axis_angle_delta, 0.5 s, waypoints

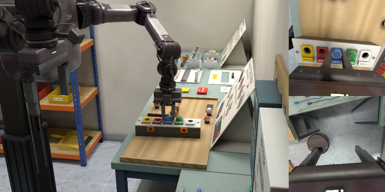R 377 -484 428, 0 0 -100, 0 -100 0, 110. L 437 235 80, 1 0 -100, 99 17 1, 27. Base. Camera 830 -1121 711, -32 88 -35, 94 33 -4

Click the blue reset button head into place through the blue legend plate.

right position: 0.4 0.1 -0.1; rotation: -0.10 0.99 -0.02 0.2
left position: 0.0 0.0 -0.5; rotation: -0.57 0.82 -0.07 0.2; gripper: 0.0
base: 0.0 0.0 0.0
